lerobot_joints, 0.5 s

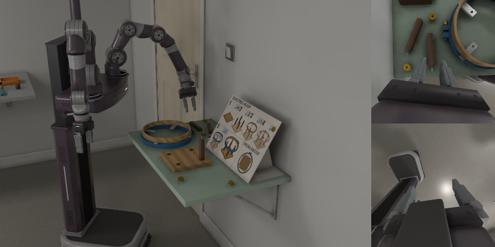R joints 75 2 50 121 3 6 -79, 117 -397 151, 0 0 -100, 0 -100 0, 94. L joints 31 27 65 62 53 37 37, 449 294 95, 27 -40 -87, -90 -42 -9, 35. Torso joints 790. Base. Camera 942 -2072 972, -20 91 -37, 98 21 -1
{"right_j1.pos": 75.3, "right_j2.pos": 2.4, "right_j3.pos": 50.5, "right_j4.pos": 121.3, "right_j5.pos": 3.3, "right_j6.pos": 6.0, "right_j7.pos": -78.6, "right_grip.pos": 100, "left_j1.pos": 30.8, "left_j2.pos": 26.6, "left_j3.pos": 64.6, "left_j4.pos": 62.2, "left_j5.pos": 53.2, "left_j6.pos": 37.4, "left_j7.pos": 36.8, "left_grip.pos": 37, "t1.pos": 790.0, "forward.pos": 0.0, "left.pos": 0.0, "turn_left.pos": 0.0}

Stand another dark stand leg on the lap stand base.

{"right_j1.pos": 75.3, "right_j2.pos": 2.4, "right_j3.pos": 50.5, "right_j4.pos": 121.2, "right_j5.pos": 3.3, "right_j6.pos": 6.0, "right_j7.pos": -78.6, "right_grip.pos": 100, "left_j1.pos": 30.9, "left_j2.pos": 35.0, "left_j3.pos": 66.1, "left_j4.pos": 55.2, "left_j5.pos": 68.5, "left_j6.pos": 43.2, "left_j7.pos": 36.2, "left_grip.pos": 37, "t1.pos": 790.0, "forward.pos": -0.1, "left.pos": 0.2, "turn_left.pos": 0.0}
